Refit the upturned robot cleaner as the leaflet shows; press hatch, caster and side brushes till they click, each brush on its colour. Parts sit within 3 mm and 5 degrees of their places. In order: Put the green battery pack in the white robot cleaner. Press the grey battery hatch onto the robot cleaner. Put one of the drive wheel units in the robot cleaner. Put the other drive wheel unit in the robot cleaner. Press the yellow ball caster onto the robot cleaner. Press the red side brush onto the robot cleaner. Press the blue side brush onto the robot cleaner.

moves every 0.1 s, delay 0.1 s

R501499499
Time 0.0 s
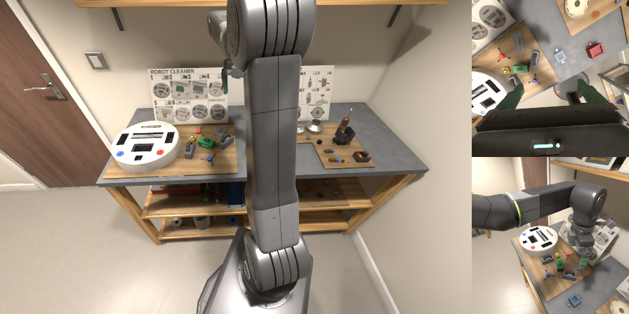C547 R504600414500600500592500461110e510523323

B499504500
B496516500
B492531500
B488543501
R496500499 B486550501
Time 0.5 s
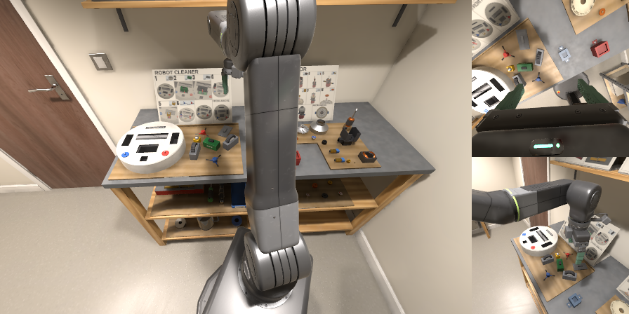C547 R503599414500600500592500461110e512523323

B486552501
B487549501
B489542501
B492529500
B496514500
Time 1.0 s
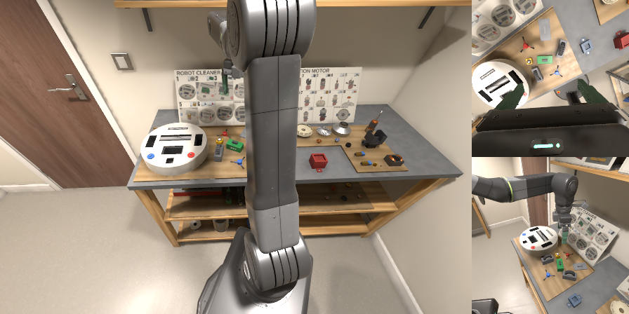C547 R504600414501600500592499461110e512523323

hold
hold
hold
hold
hold
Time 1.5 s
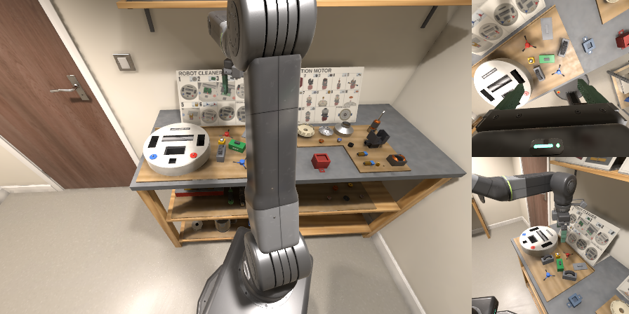C547 R504600414500600500592500461110e510523323

hold
hold
R500507500500492500500
R499515501500485500500
R499519502500482500500
R499519502500482500460
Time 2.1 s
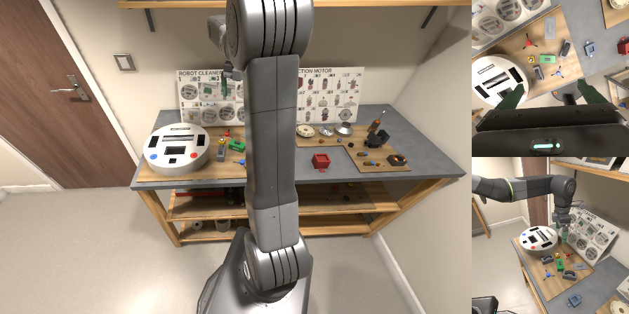C547 R503604415500600499597500475110e509524325

R499520502500482500460
R498521502501482500460
R499520502501483500500
R499519501500483500460
R499520501500482500460
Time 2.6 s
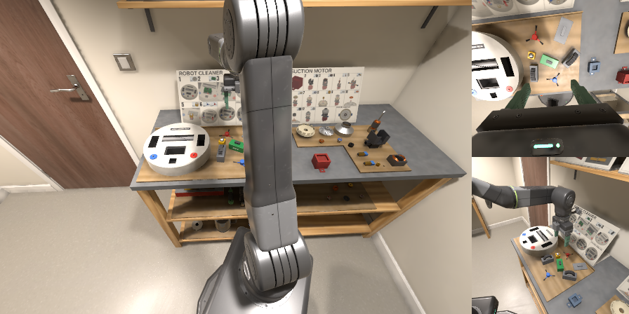C547 R502615417500600500600500507072e508526329

R499520501500482501475
R500520500500483500500
R500520500501483500500
R500519500501482500500
R500520499500482500500
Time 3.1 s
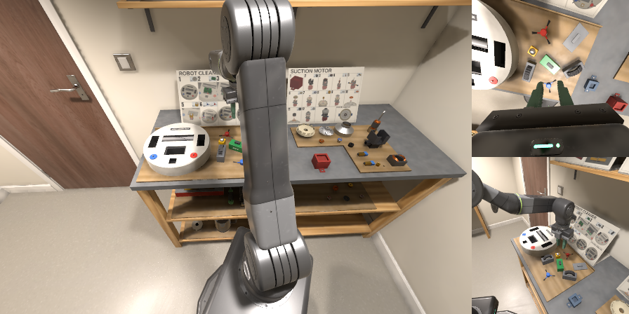C547 R502627418500600500592500540028e507529333

R500520499500482500500
R500520500500483500500
R501520499500483500500
R501520499500482500500
R500519499501482501500
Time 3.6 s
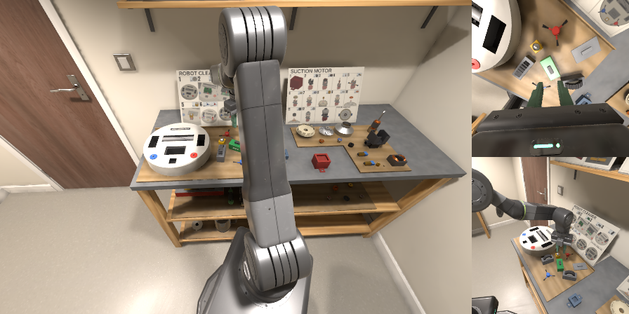C547 R502640418500600499570500571028e505533339

R500520499501483501500
R501519499500483500500
R501516499500484500500
R500509498500490500500
R500502498
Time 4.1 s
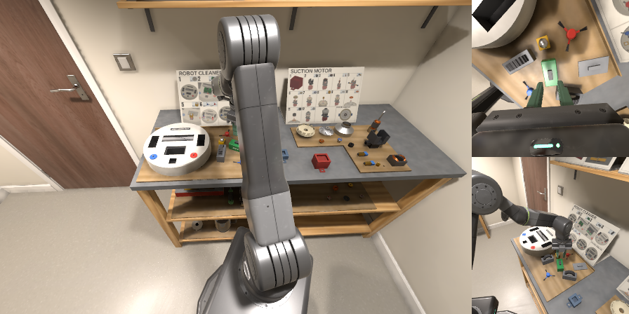C547 R502650418500600500546500589028e505536343

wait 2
R501499499
hold
R501498498
R501498497
hold
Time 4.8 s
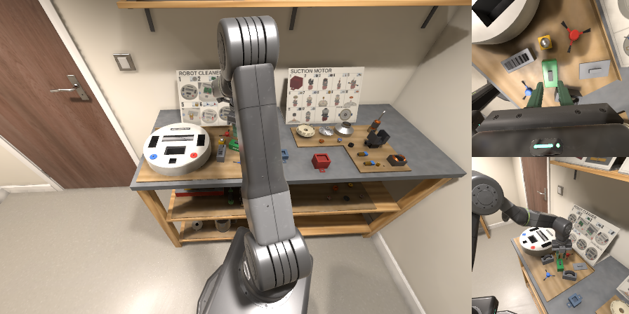C547 R502650418500600500544500590028e504536344

hold
R501499499
hold
R501504499
R501514499501499500500
R501523499
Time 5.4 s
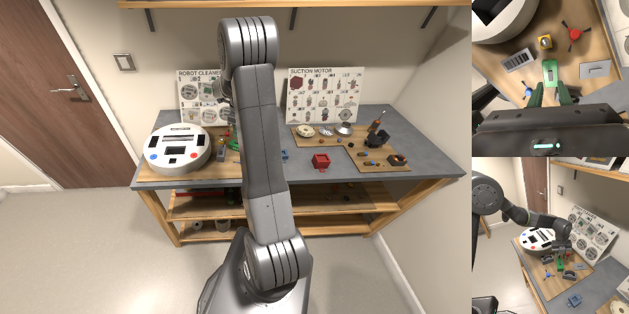C547 R502652418500600500543500590028e504537344

R500528500
R500526500
R500518499
R501509498
hold
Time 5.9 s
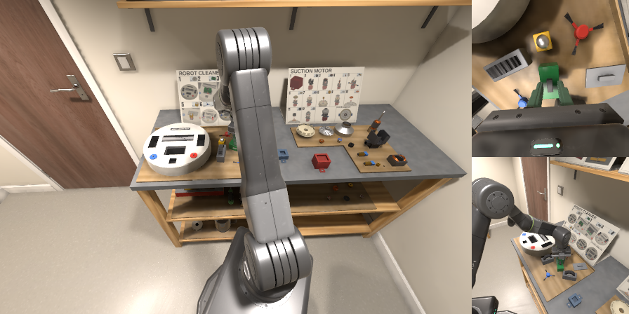C547 R502665418500600500543500590028e503542350

hold
R500499499500500500472
hold
hold
hold
hold
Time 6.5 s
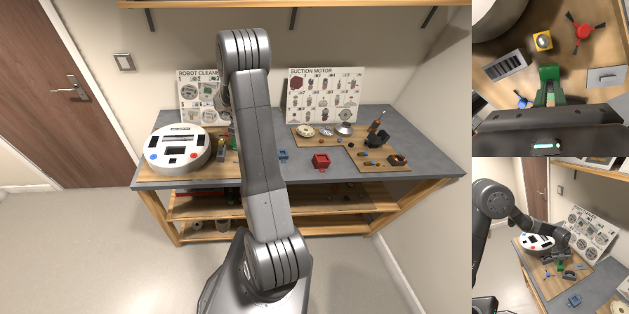C547 R502665418500600500543500590012e503543350

hold
R501497499
R501489499
R500478499
R497465498500498500500
R491455496500495500500
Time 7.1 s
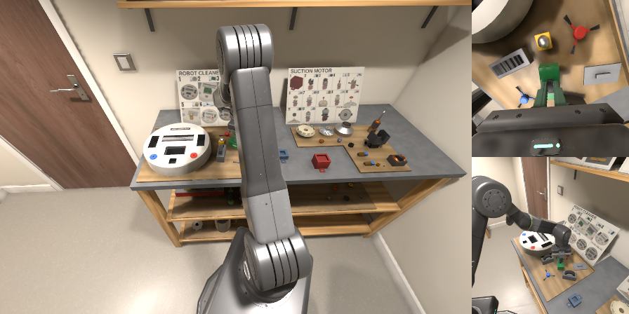C547 R502659418500600500543500591012e503541348

R479455492500494500500
R467462489500493500500
R458473487500492500500
R453481486500492500500
R450489485500491500500
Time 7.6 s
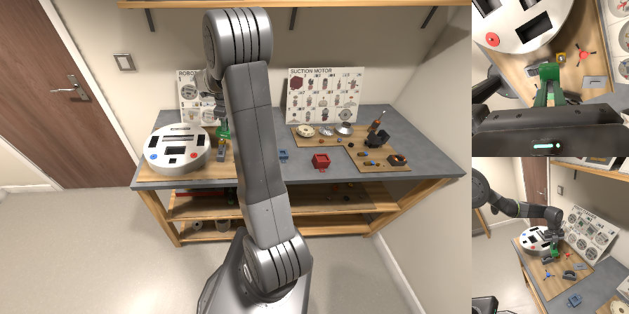C547 R485639413500600500530500595012e500532336

R449494484500490501500
R449499484500490501500
R449503484500491500500
R448506484500491500500
R449508485500491501500
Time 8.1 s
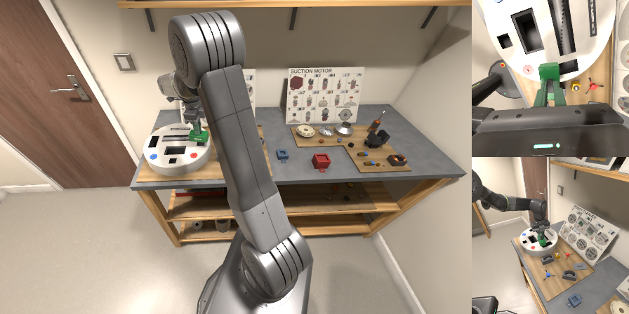C547 R456639405501600500512500599012e488533331

R452511485500492501500
R456512486500492501500
R466513489500492500500
R478511493500494500500
R490506496500497501500
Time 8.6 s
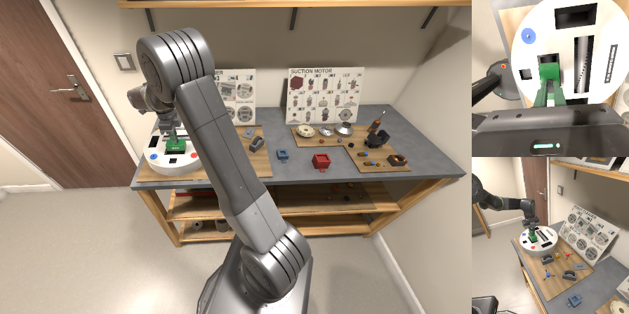C547 R432646399501600500496500600012e473540331

hold
hold
hold
R501503501501499500500
R501506502
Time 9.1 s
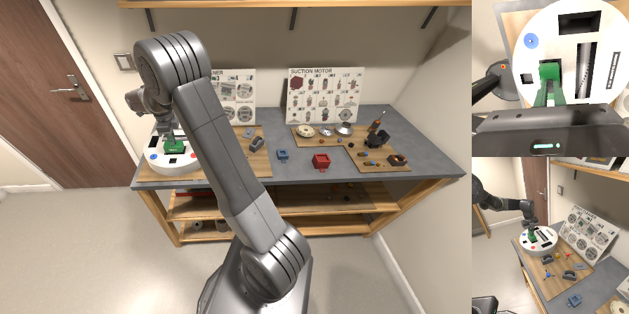C547 R431647398500600500495500600012e473540331

R501507501
R501506500
R501506499
R501506499
R501511499
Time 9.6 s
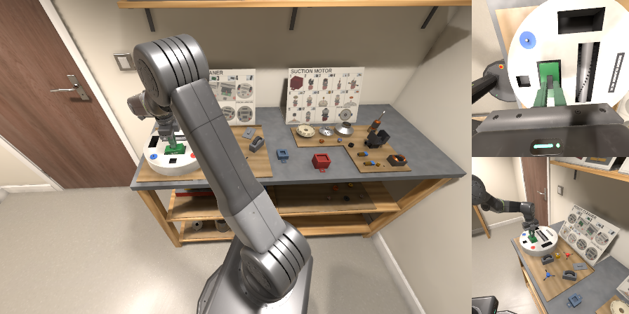C547 R431651399500600501495499600012e472542332

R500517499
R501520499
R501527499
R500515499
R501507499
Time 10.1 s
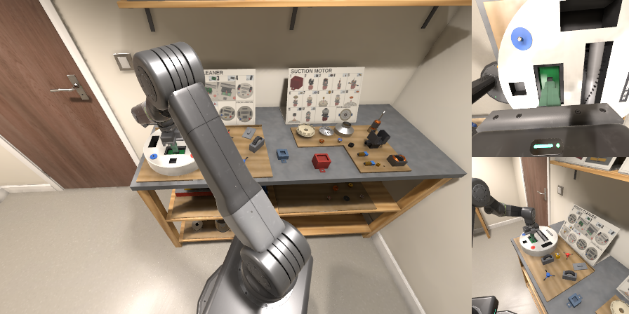C547 R431660399500600501494499600000e469545335

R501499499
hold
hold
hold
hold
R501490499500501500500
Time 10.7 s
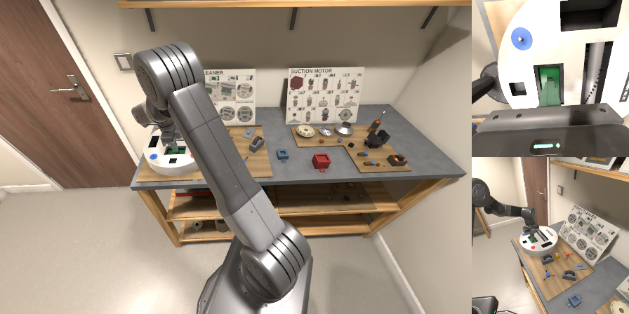C547 R431660399500600501494499600000e469545335

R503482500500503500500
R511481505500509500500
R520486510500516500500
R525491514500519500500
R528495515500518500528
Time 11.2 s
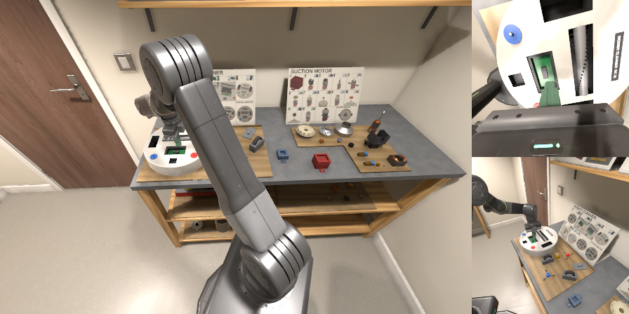C547 R437653402500600501512499599000e473542334

R530497516500518500500
R531498516500519500500
R530499516500519500500
R530499516500518500500
R530500516500518500500
